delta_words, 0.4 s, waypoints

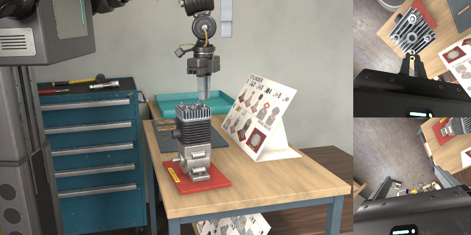R 98 21 677, 0 100 0, 12 0 99, 110. L 79 229 999, -1 100 0, 66 1 75, 12. Base. Camera 518, -1 29 96, 100 4 0

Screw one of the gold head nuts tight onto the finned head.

R up 1 away 2 tipaway 0 L right 1 down 5 near 1 tipaway 0 close 3 B500500500
